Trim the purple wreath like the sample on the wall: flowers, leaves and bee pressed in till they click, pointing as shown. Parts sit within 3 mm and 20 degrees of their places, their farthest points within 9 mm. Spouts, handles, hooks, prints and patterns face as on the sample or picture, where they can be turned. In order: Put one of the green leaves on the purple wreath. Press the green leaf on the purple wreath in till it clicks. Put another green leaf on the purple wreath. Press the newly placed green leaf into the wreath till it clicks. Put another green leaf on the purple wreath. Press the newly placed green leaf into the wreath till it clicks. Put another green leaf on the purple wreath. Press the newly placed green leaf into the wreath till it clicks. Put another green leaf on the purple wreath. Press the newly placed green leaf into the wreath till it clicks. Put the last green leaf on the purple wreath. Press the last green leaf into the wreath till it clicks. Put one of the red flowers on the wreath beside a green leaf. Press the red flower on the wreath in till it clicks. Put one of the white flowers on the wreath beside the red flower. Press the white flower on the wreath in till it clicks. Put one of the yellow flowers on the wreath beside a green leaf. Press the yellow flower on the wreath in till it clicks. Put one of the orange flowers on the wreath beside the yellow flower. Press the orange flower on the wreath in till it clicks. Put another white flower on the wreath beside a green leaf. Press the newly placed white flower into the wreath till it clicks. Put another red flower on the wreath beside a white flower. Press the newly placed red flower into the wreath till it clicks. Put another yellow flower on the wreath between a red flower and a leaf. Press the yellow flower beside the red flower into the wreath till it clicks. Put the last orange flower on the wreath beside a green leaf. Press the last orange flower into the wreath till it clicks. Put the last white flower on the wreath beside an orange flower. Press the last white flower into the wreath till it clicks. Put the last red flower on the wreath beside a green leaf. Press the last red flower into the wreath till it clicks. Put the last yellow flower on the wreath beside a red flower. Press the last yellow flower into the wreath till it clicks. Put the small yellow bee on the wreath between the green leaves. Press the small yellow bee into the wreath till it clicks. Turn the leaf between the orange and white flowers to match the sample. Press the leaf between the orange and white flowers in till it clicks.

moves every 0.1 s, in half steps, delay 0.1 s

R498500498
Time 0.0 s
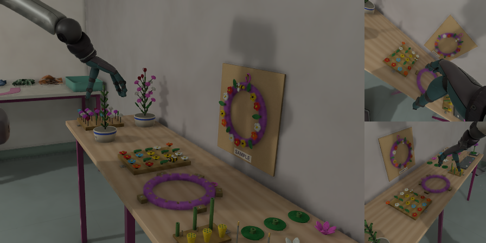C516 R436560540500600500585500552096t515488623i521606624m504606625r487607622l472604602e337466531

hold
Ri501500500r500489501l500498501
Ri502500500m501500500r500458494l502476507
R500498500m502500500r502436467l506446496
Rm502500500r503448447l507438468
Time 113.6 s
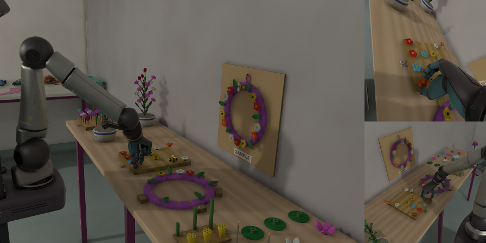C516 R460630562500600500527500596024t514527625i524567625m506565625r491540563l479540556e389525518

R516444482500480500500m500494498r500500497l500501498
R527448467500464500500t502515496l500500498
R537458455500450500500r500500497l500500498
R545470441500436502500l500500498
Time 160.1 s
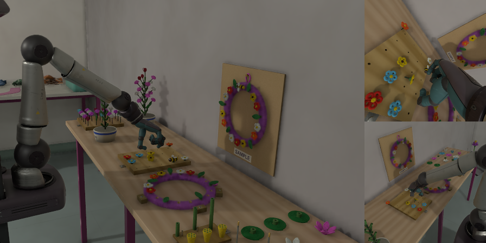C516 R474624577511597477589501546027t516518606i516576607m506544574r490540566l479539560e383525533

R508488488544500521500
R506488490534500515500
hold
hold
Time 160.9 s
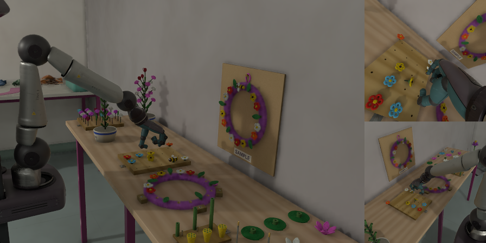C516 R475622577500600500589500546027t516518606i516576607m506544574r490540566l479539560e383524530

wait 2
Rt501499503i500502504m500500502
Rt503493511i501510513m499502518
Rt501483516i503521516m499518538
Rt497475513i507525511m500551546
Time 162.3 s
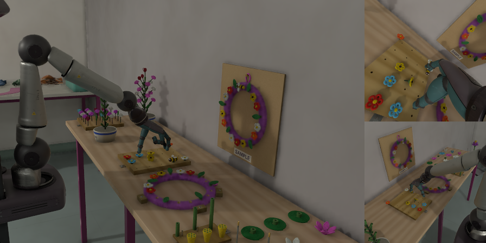C516 R475622577500600500589500546096t515489623i524606624m506606626r490540566l479539560e383524530

R504500490538486517500t500516501i500487500m500489500
R506500490544486519500t500513500i500489500m500487500
R508500492546486519500t500515500i500488500m500487500e548508475
R506498494546486519500t500508500i500488500m500488500e557510471
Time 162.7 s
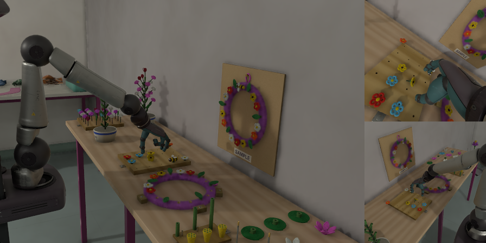C516 R474622576493599512587500550073t515505624i523592625m506595625r490540566l479539560e386525529

R506498492546484519500t500506500i500489500m500488500
R506498492546484519500t500503500i500495500m500495500
R506500492546484519500i500496500m500495500
R506502494546486519500t500498500i500499500m500499500
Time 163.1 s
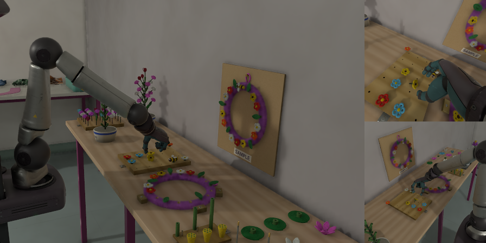C516 R475622576481592534583497556048t515516624i523578625m506579625r490540566l479539560e395526524

R506502492546486519500t500503500i500497500m500497500r500500499l500500499
R504504492544486521500t500501500i500499500r500500501l501500500
R504504492544486521500t500504500i500498500r500500499
R502506494542486519500t500501500i501500500r500500501l500500501
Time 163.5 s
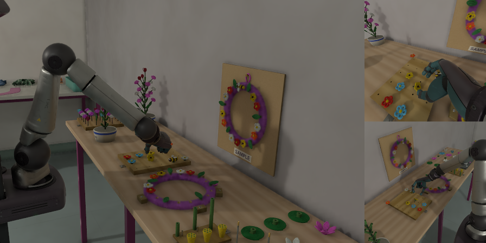C516 R476622576466576555578490562042t515518624i523575625m506575625r490540565l479539559e407530519

R500510498532490515500
R496518504t500499500i500501500
R494522508
R492522510
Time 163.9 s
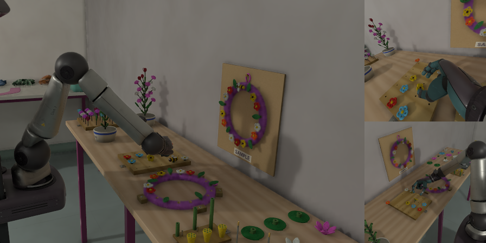C516 R476623576457563565575485564040t515519624i524575625m506575625r490540566l478539560e417536513

R492516506
hold
hold
R498500500
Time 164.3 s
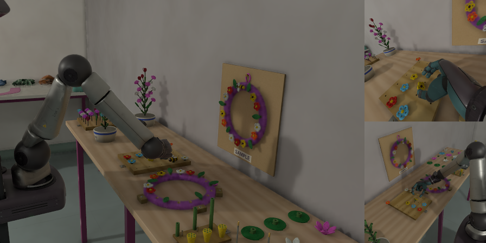C516 R475626577456561566575485564042t515518624i524575625m506575625r490540566l478539560e419537513

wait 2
R496510506506494494500
R492522510510488488500
R490528512
R490528512506492492500
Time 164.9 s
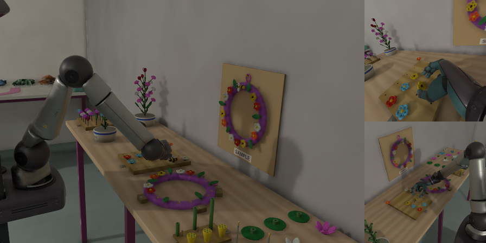C516 R474627578456561566574483565042t515518624i524575625m506575625r490540566l478539560e421539512

R492524510
R492522510
hold
hold
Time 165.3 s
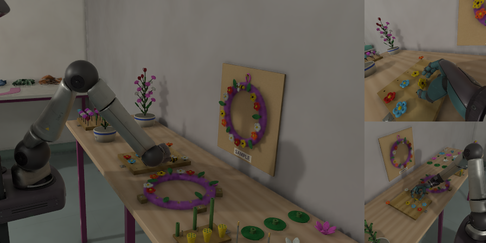C516 R473631579456560566571478567042t515518624i524575625m506575625r490540566l478539560e425541511

hold
Rt499505500i500495500m500495500
hold
R498500500i500495500m500495500
